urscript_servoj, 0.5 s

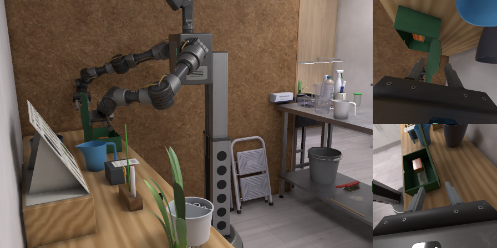R joints 77 19 -122 17 -36 82 31, 675 -259 207, -5 80 -60, 100 7 0, 50. L joints 48 47 -58 91 -44 10 45, 578 185 205, 28 -79 -54, 95 31 5, 51. Torso joints 934. Base. Camera 500 2040 624, -20 -95 -23, -98 21 -2
servoj([1.3500, 0.3239, -2.1368, 0.3006, -0.6260, 1.4233, 0.5480]) # right
rq_move(139) # right
servoj([0.8353, 0.8203, -1.0195, 1.5960, -0.7633, 0.1707, 0.7899]) # left
rq_move(136) # left
set_torso([0.934])
set_base([0.000, 0.000, 0.0000])

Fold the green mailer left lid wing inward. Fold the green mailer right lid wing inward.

servoj([1.3496, 0.3237, -2.1372, 0.2999, -0.6243, 1.4243, 0.5493]) # right
servoj([0.8259, 0.8015, -1.0084, 1.5753, -0.7586, 0.1726, 0.8357]) # left
